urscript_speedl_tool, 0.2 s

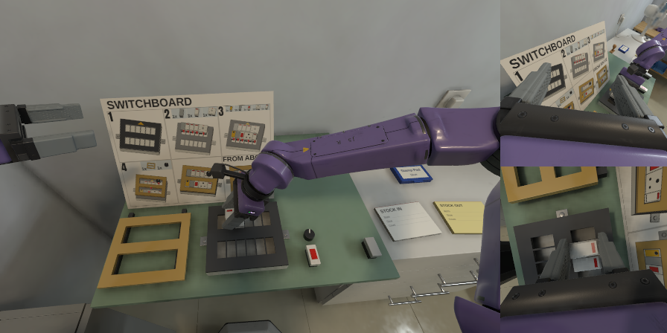R -53 492 266, -49 87 -4, -8 0 100, 44. L -303 244 311, 75 29 60, 63 -2 -78, 94. Base. Camera 554, 0 75 66, 100 0 0

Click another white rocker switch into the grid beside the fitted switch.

speedl(in_tool([-0.021, 0.000, 0.036, 0.00, 0.00, 0.00]), a=5) # right
rq_move(163) # right
speedl(in_tool([0.000, 0.000, 0.000, 0.00, 0.00, 0.00]), a=5) # left
rq_move(0) # left
set_base([0.000, 0.000, 0.00])
